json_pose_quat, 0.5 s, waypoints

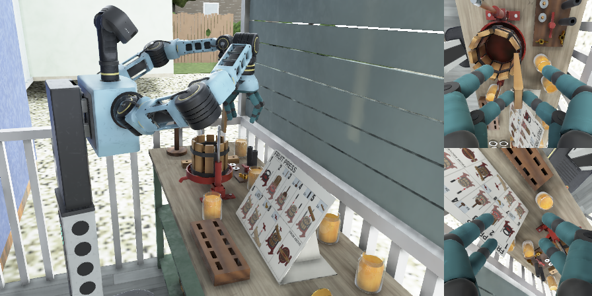R 389 -327 436, 0 -1 -100, -62 79 0, 57, tips 19 -37 131, 19 37 132, -19 36 131, -19 -36 131. L 544 79 406, 0 -1 -100, 99 -16 0, 57, tips 19 37 131, 19 -37 131, -19 -12 129, -19 13 130. Base. Camera -222 -1305 742, 45 82 -34, 88 -47 2
{"right": {"position": [0.389, -0.327, 0.436], "rotation": [0.001, 0.328, -0.945, 0.002], "gripper": 0.057, "thumb": [0.019, -0.037, 0.131], "index": [0.019, 0.037, 0.132], "middle": [-0.019, 0.036, 0.131], "ring": [-0.019, -0.036, 0.131]}, "left": {"position": [0.544, 0.079, 0.406], "rotation": [0.001, 0.763, 0.646, -0.002], "gripper": 0.057, "thumb": [0.019, 0.037, 0.131], "index": [0.019, -0.037, 0.131], "middle": [-0.019, -0.012, 0.129], "ring": [-0.019, 0.013, 0.130]}, "base": [0.000, 0.000, 0.000]}

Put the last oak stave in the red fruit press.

{"right": {"position": [0.388, -0.334, 0.434], "rotation": [-0.001, 0.327, -0.945, -0.001], "thumb": [0.019, -0.036, 0.131], "index": [0.019, 0.037, 0.131], "ring": [-0.019, -0.037, 0.131]}, "left": {"position": [0.543, 0.073, 0.407], "rotation": [-0.001, 0.763, 0.646, 0.000], "index": [0.019, -0.036, 0.131], "middle": [-0.019, -0.005, 0.127], "ring": [-0.019, 0.006, 0.127]}, "base": [0.000, 0.002, 0.000]}
